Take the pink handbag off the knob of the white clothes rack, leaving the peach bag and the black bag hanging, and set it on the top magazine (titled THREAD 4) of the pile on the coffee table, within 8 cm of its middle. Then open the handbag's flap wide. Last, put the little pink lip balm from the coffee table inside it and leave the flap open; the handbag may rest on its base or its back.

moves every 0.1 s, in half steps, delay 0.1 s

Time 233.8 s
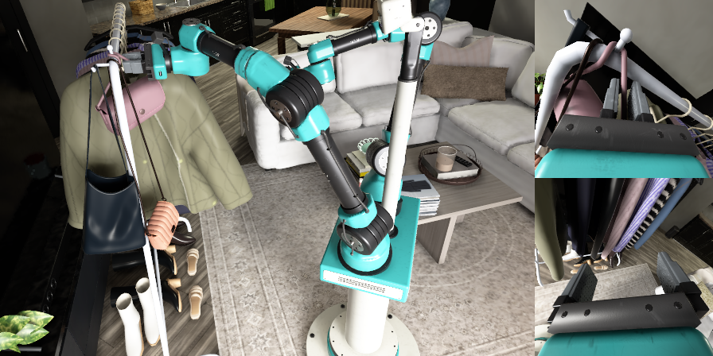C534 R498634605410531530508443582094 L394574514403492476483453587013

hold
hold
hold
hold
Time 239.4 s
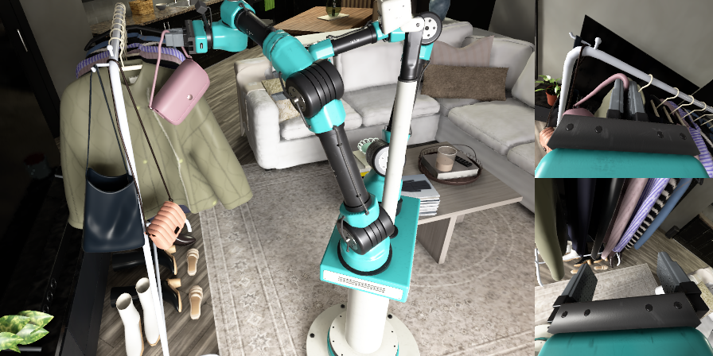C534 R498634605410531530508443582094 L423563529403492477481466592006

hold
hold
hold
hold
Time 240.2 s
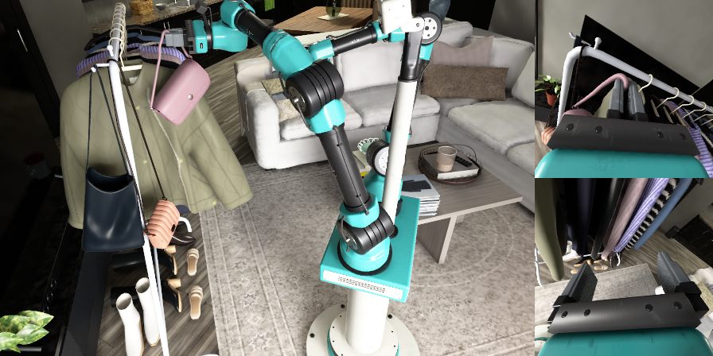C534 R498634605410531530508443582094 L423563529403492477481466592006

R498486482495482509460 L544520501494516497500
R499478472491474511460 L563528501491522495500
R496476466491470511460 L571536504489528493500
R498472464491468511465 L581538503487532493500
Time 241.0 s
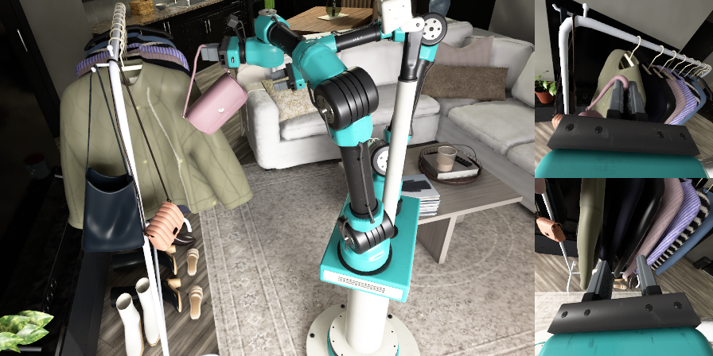C534 R497625594402519492484452586036 L450576531401498512512480597006

R500474466493464507500 L593544504485536492500
R500476466493462505500 L593546504485536492500
R500476466494462503500 L593546504485534492500
R500476466496462500500 L595546503485534492500
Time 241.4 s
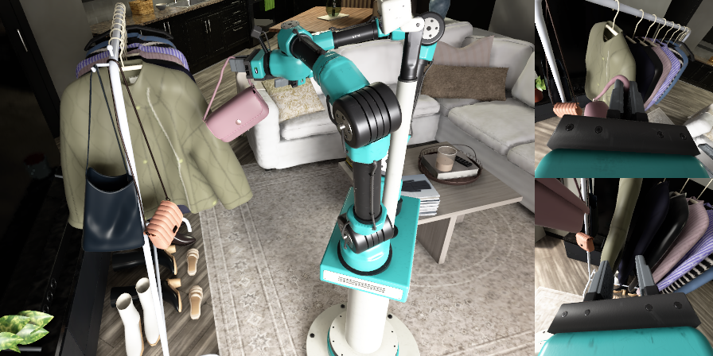C534 R497620586407513465463455581036 L471587531407506537537490592006

R500478468496462500500 L597546503485536490500
R500480468498462498500 L593544502485536490500
R503480470500462496500 L585540502485532492500
R503480470502462496500 L573534504487528493500
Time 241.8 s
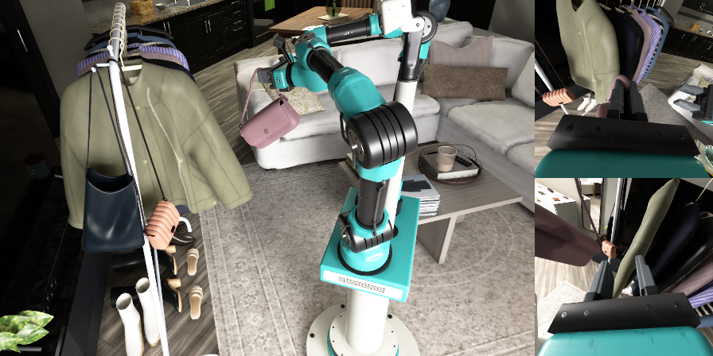C534 R498615579421512440441457568036 L492597532421517558559496581006

R505480471501462494500 L561528503489524495500
R505482471501462494500 L548520501493518495500
R503482472503462494500 L534514502496512496500
R503484473505464491500 L516506502498508498500
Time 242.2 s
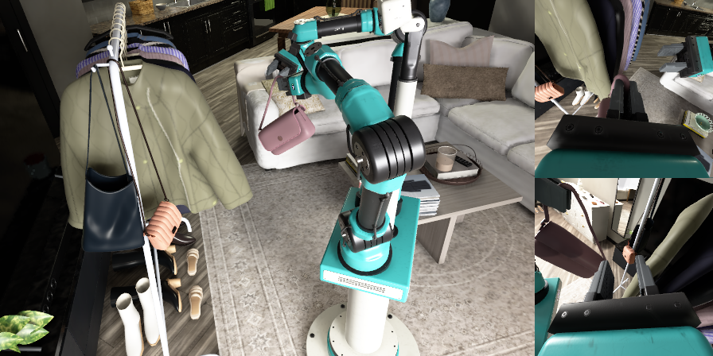C534 R499611572442516420422460548036 L506604532432525569572500570006

R505484475507464491500 L504502502
R505484475509464491500 L500500500
R505484475509464489500
R505484477511466489500
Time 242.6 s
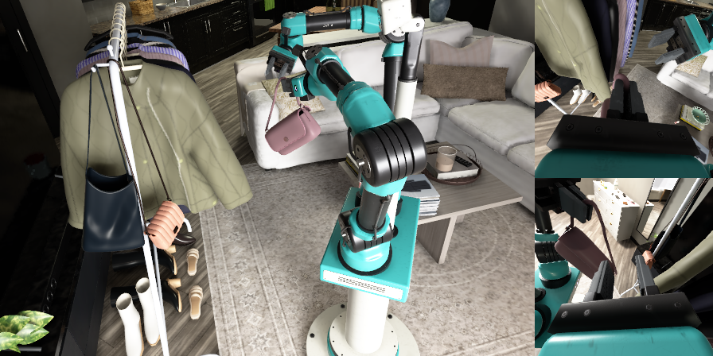C534 R500607566467524409410463523036 L508605532435526572574500567006

R505486473511466491500
R503498457509474493500
R500510444507482493500
R500512446
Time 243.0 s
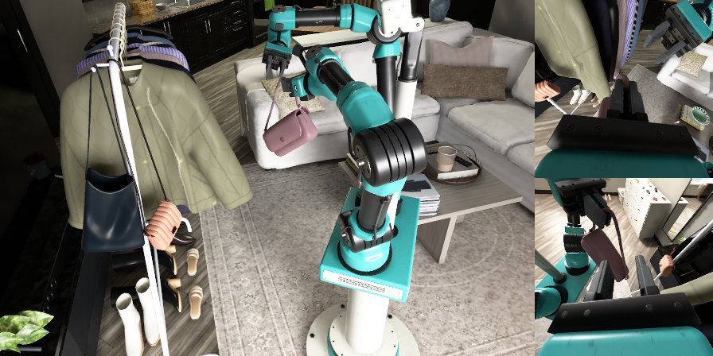C534 R501605560491533406405470498036 L508605532435526572574500567006

R497514460
R500508478
R499502492500500500500
hold
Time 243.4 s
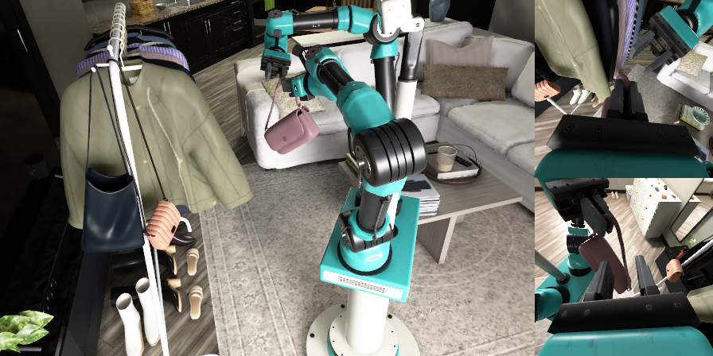C534 R500608551496534406404471494036 L508605532435526572574500567006

R500500500
hold
hold
hold
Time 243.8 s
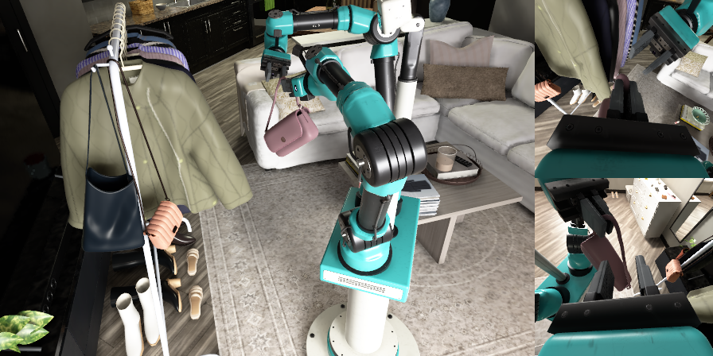C534 R500607551496534406404471494036 L508605532435526572574500567006

hold
R500502498
R500508480
R500514462
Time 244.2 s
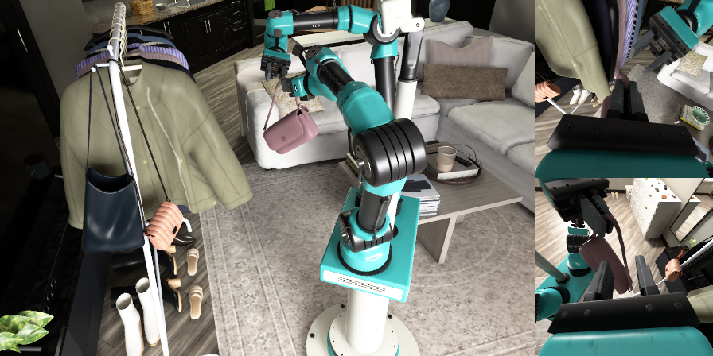C534 R500608551496534406404471494036 L508605532435526572574500567006

R501518452
R500518450
R499516452
R497516458
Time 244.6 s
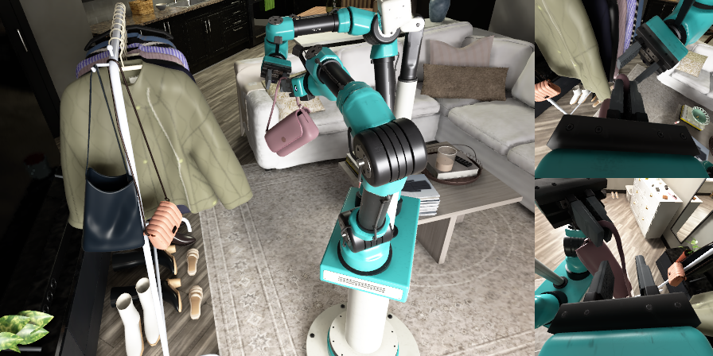C534 R500611541496534406404471494036 L508605532435526572574500567006

R498514466
R499510472
R500504484
hold
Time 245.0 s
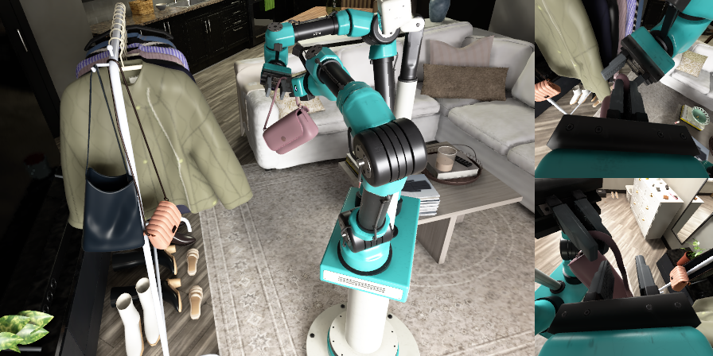C534 R500614533496534406404471494036 L508605532435526572574500567006

R500500500
hold
hold
R500500500500500500464
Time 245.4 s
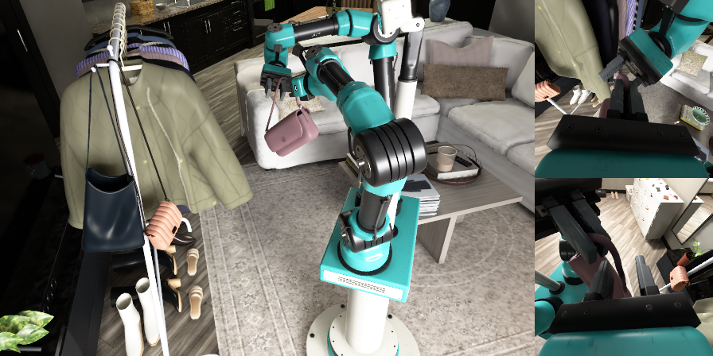C534 R500614532496534406404471494036 L508605532435526572574500567006

hold
hold
hold
hold
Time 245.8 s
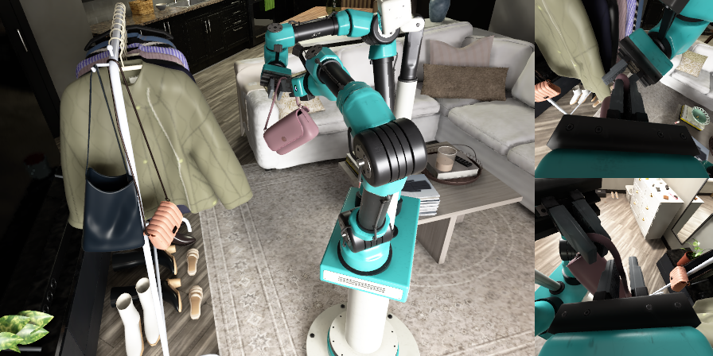C534 R500614532496534406404471494014 L508605532435526572574500567006

hold
hold
hold
hold
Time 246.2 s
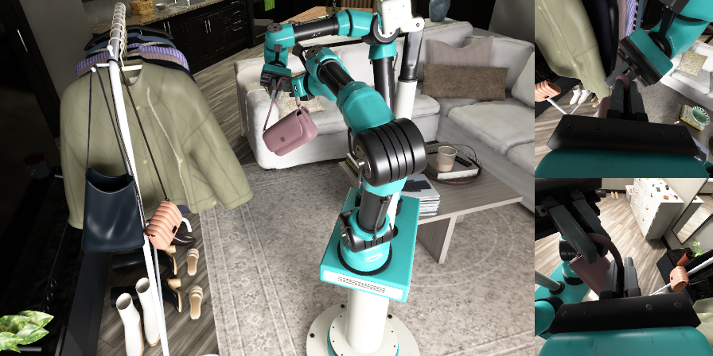C534 R500614532496534406404471494006 L508605532435526572574500567006

hold
L502504500
L504520498
L504534496
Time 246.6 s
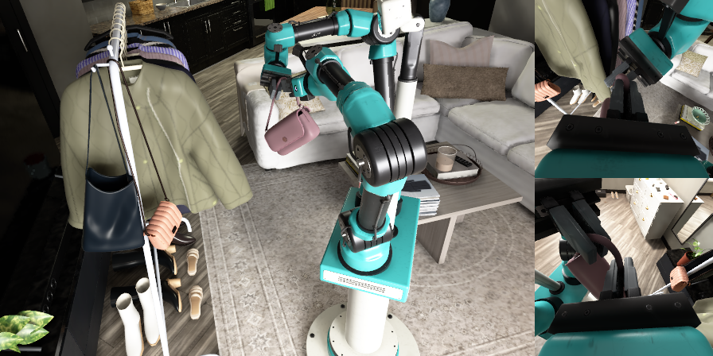C534 R500614532496534406404471494006 L508605532435526572574500567006

L503538494
L503536494
L504530496
L504522498
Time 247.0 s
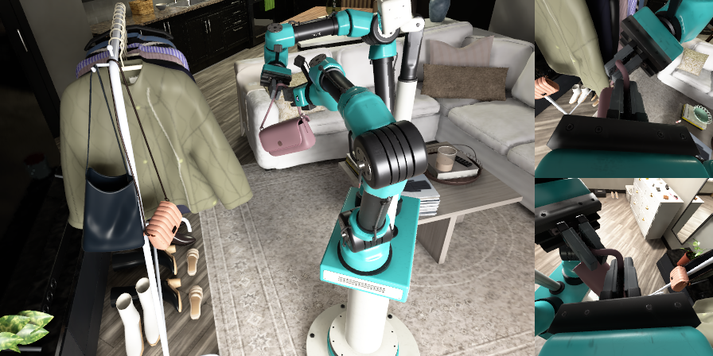C534 R500614532496534406404471494006 L509613531435525572574500567006

L502512498
hold
hold
hold
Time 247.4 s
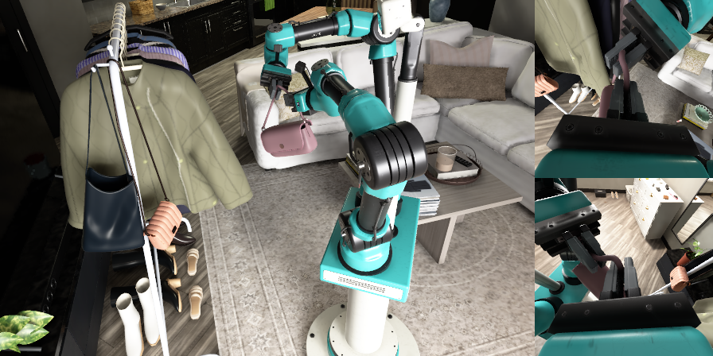C534 R500614532496534406404471494006 L509616530435526572574500567006

hold
hold
hold
hold
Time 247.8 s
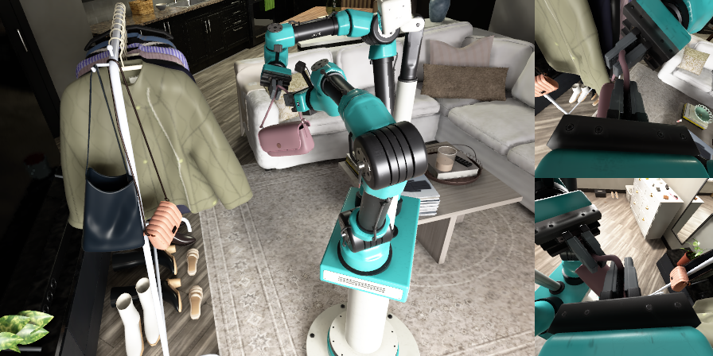C534 R500614532496534406404471494006 L509616531435526572574500567006

E493503
E476511
E449524
E419538
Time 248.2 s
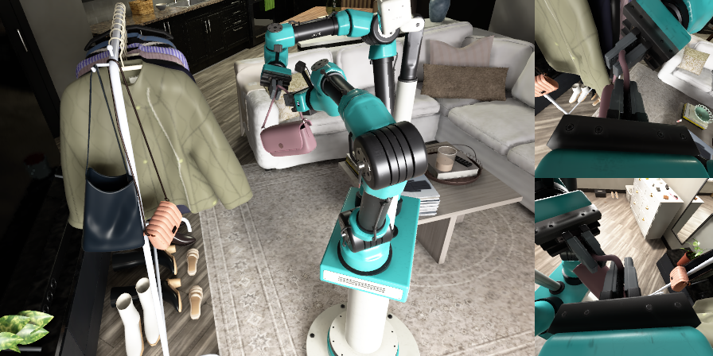C534 R500614532496534406404471494006 L509616531435526572574500567006

E391551
E368562
E350571
E338576
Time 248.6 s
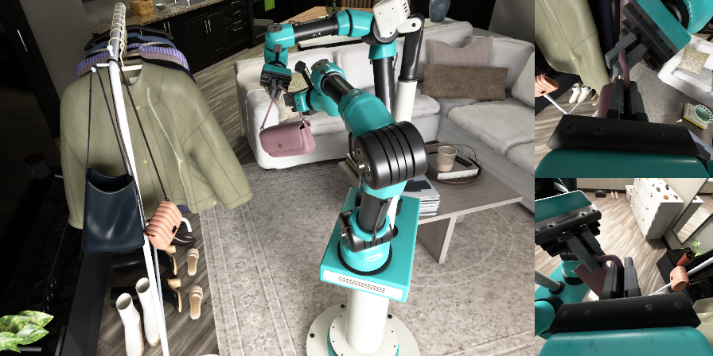C534 R500614532496534406404471494006 L509616531435526572574500567006

E333579
E336577
E347572
E364564
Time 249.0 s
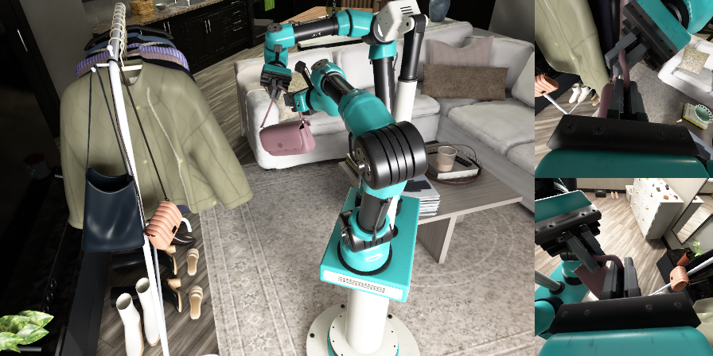C534 R500614532496534406404471494006 L509616531435526572574500567006

E387553
E415540
E447525
hold
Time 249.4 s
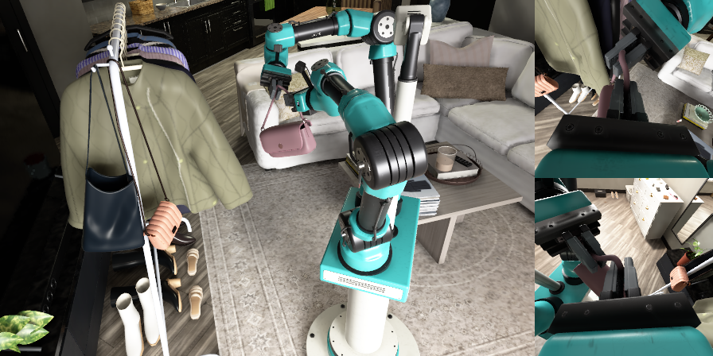C534 R500614532496534406404471494006 L509616531435526572574500567006

hold
hold
hold
hold
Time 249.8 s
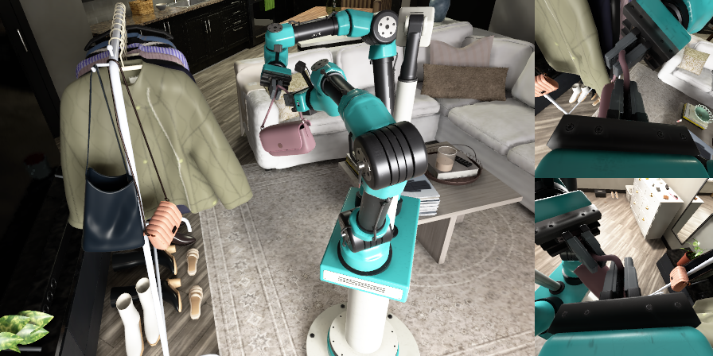C534 R500614532496534406404471494006 L509616531435526572574500567006

hold
hold
hold
hold
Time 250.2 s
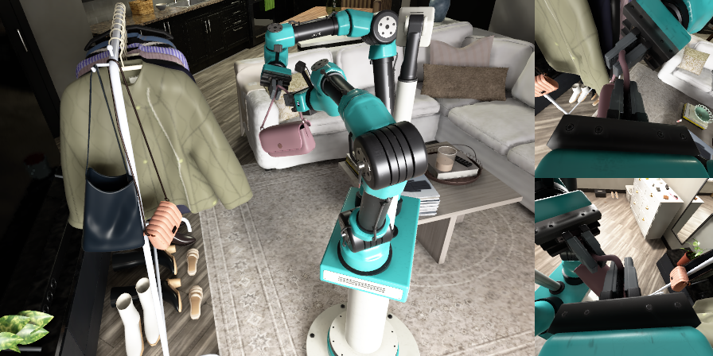C534 R500614532496534406404471494006 L509616531435526572574500567006

hold
hold
hold
hold
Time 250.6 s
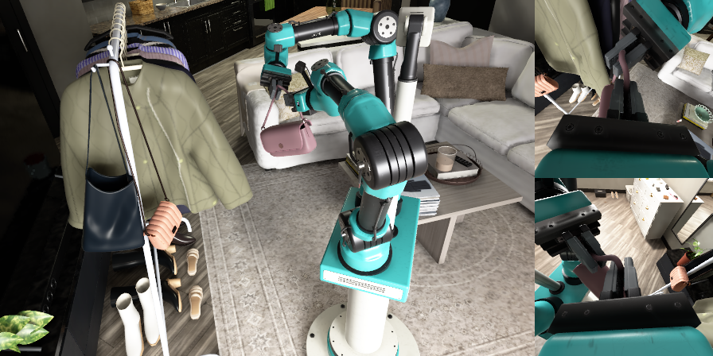C534 R500614532496534406404471494006 L509616531435526572574500567006

hold
hold
hold
hold
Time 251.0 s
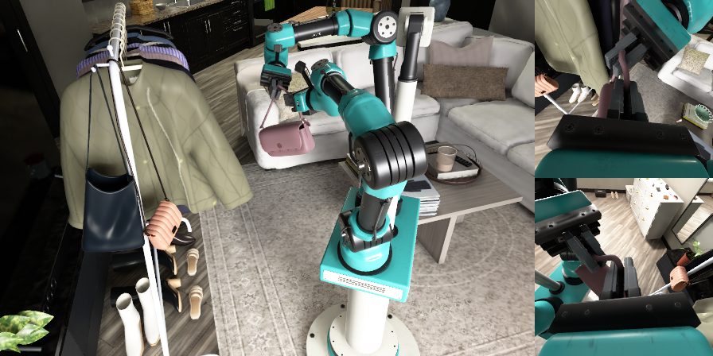C534 R500614532496534406404471494006 L509616531435526572574500567006

L500500500500500500523
hold
hold
hold
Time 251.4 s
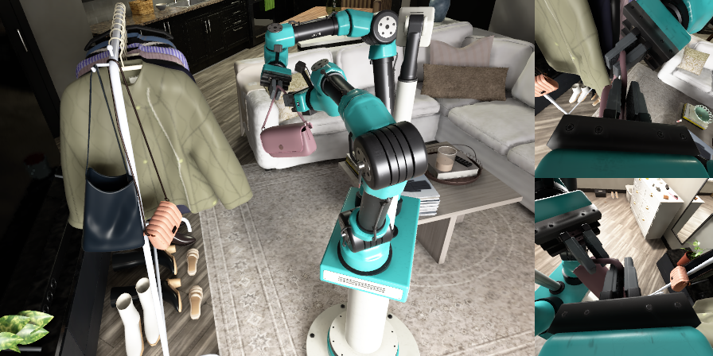C534 R500614532496534406404471494006 L509616530435526572574500567017

hold
hold
L502500499
L515496487
